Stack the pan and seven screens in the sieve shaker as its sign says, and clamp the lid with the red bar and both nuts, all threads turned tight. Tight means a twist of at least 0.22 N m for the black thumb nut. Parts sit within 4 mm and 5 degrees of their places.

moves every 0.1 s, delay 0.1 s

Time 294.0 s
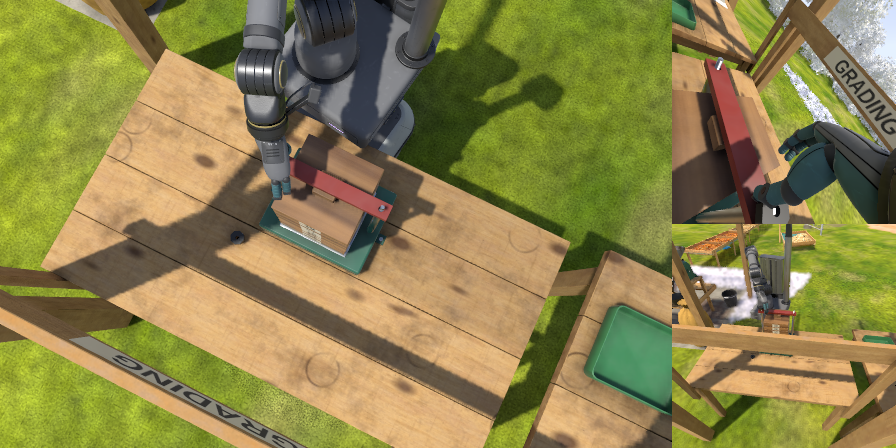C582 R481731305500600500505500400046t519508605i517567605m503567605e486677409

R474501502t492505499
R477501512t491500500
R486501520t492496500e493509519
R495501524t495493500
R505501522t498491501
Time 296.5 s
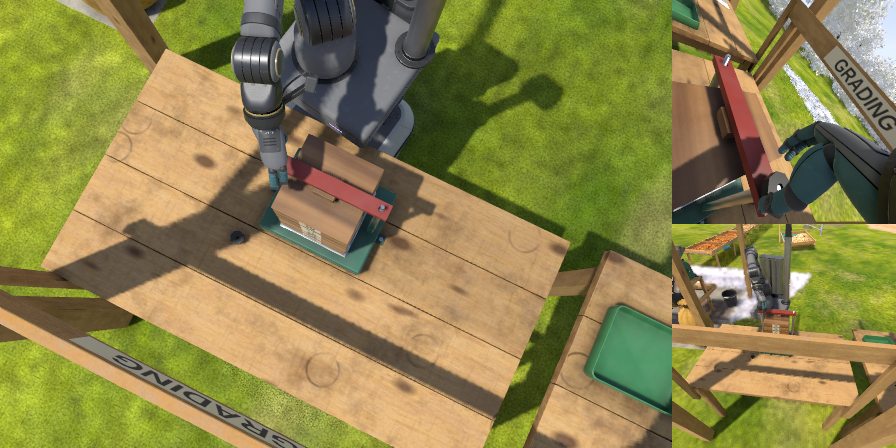C582 R481731310500600500505500400053t510501604i517567605m503567605e487679413

R490500478t505510500
R482500485t501512500
R476500493t497512500
R475501504t492509500e492503503
R478501514t490503500e492506513
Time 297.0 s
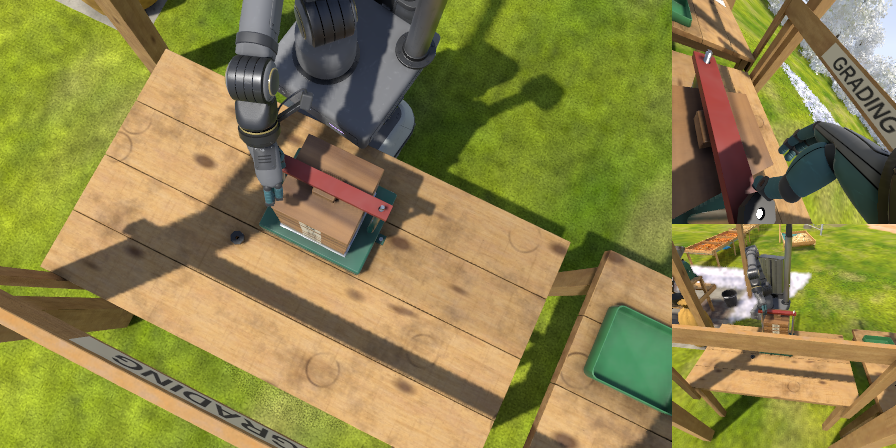C582 R477731303500600500504500400039t523515604i517567605m503567605e487676406

R487502521t489497501
R497502525t491492501
R509502522t494488501
R518501516t498487501
R522501505t503487501
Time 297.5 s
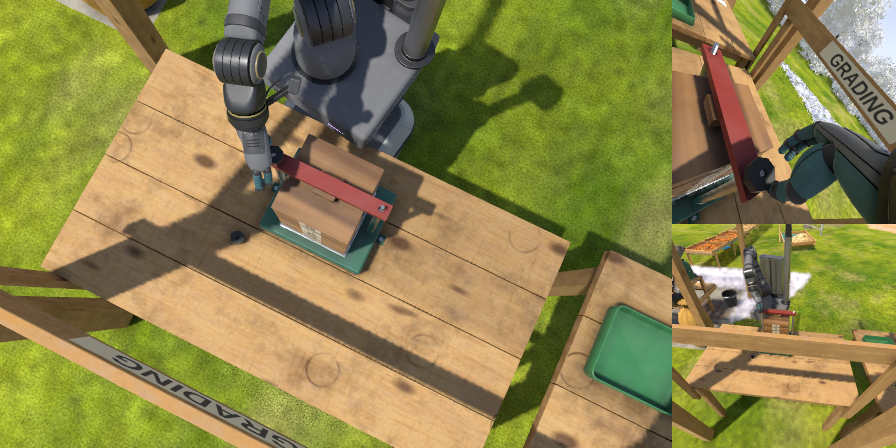C582 R475731311500600500505500400040t504515603i517567605m503567605e486679414

R523500495t507491501
R517500486t510496501
R510500479t510502501
R499500477t509507501
R489501478t505511501
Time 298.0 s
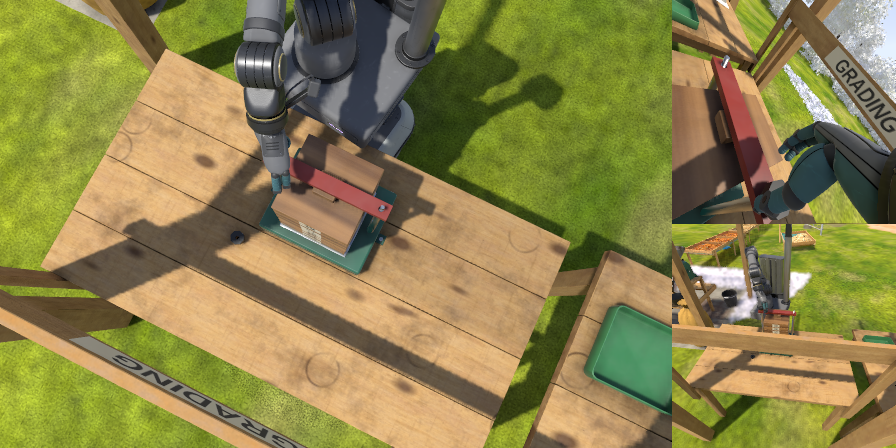C582 R481731307500600500505500400054t516500604i517567605m503567605e487677410

R480501486t500513500
R475500495t497513500
R475501506t494509500
R479501515t492502500
R489502522t490496500
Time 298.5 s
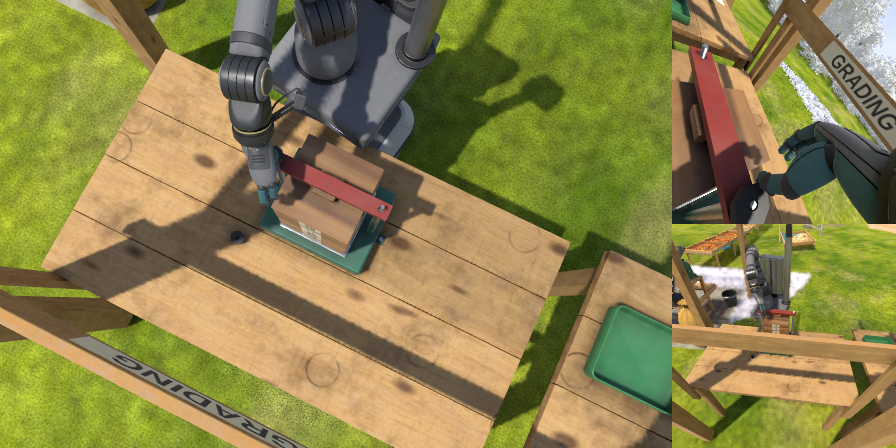C582 R474731305500600500504500400032t520523603i517567605m503567605e486676407

R499501525t489491501
R508496525t491486501
R513491523t496484502
R513491517t502485501
R510494510t505490501
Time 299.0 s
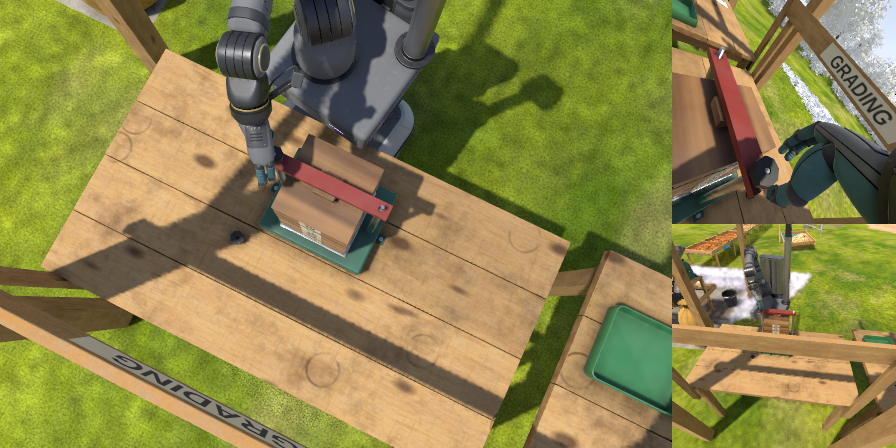C582 R476730313500600500505500400042t506512604i517567605m503567605e487680414

Rt505498500
R501500501t504503500
Rt503505500
hold
hold
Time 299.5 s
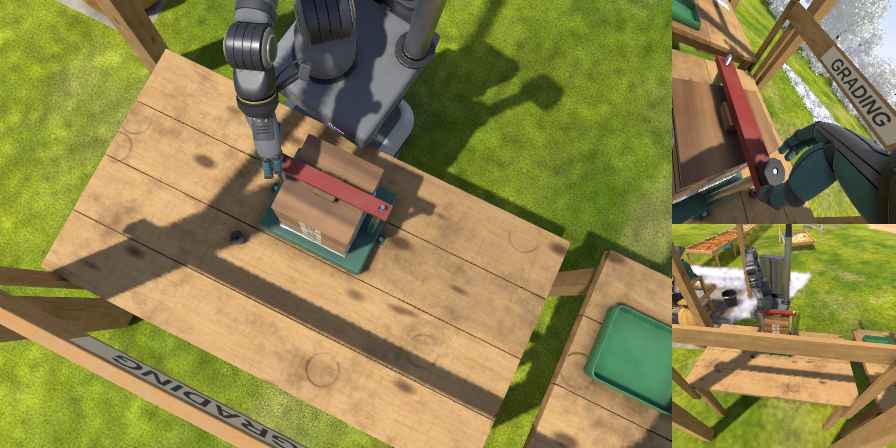C582 R478729315500600500505500400043t512511604i517567605m503567605e487681417

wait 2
R499495500500499500500
R499490500499497500500
R496486498498494500500
R491487497496492499500
R482495494492490498500e479507502
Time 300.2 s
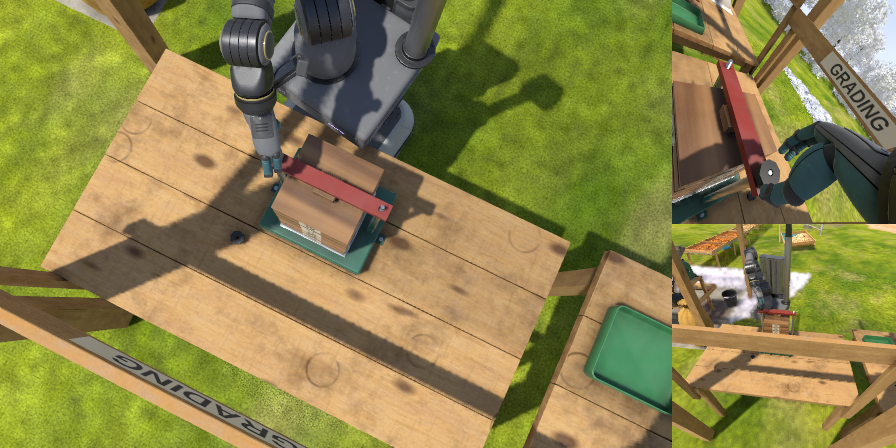C582 R477726314500600498510498401043t512511604i517567605m503567605e486681418

R473506492488489498500
R464523489484488497500
R459537486482489496500
R459549483482489496500
R462555480485488496500
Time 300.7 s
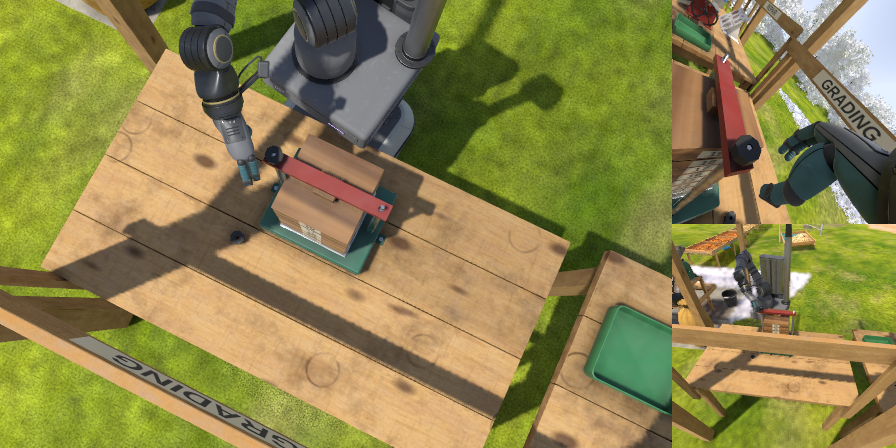C582 R463734309507597478525477406043t512511604i517567605m503567605e470688419

R469560478491487498500
R476563476497486499500
R482566475503485502500
R486567474507485504500
R488567474511485507500
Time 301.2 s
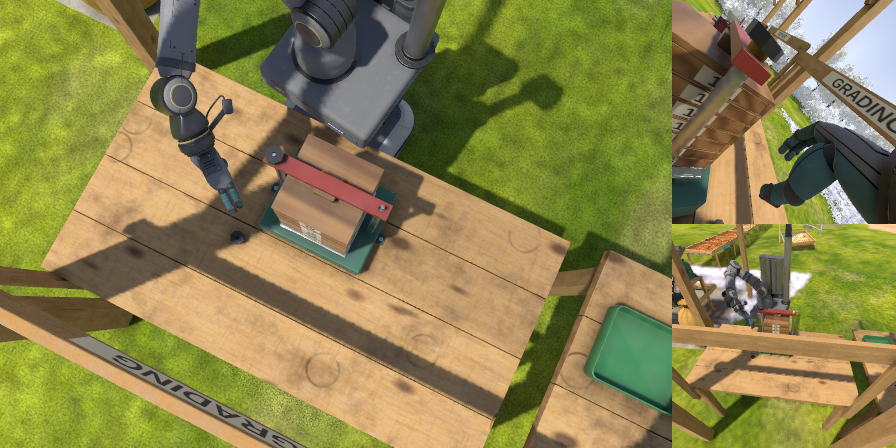C582 R454759300513596475543472414043t512511604i517567605m503567605e448702407

R489567475513485508500
R489567476513485509500
R490567477513485510500
R492566480511485509500
R494564483508486508500
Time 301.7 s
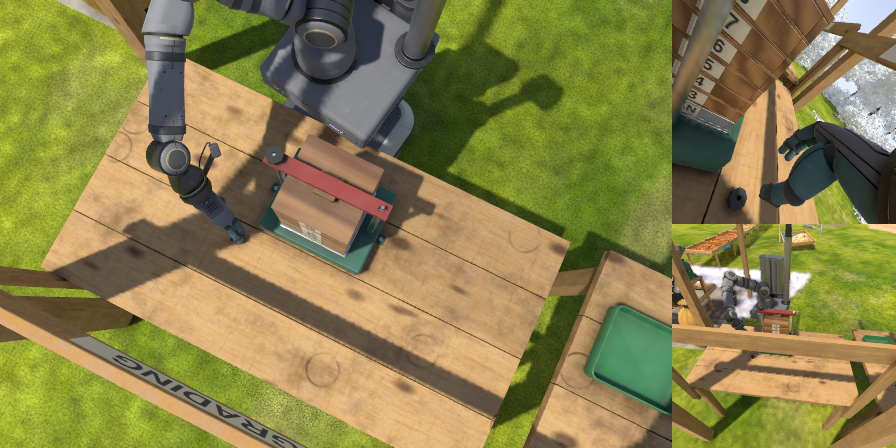C582 R449785291507599493561490422043t512511604i517567605m503567605e440709387

R496558489505487506500
R497550494503489504500
R498536497502492503500
R499524499
R500512499500498501500
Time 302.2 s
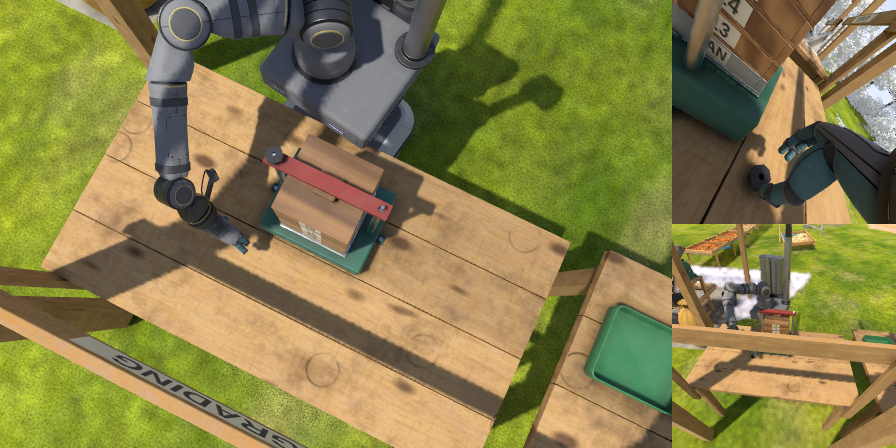C582 R447806288500600500574500433043t512511604i517567605m503567605e437723371

hold
R500501500
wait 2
R500504501
R500509501
R500515501
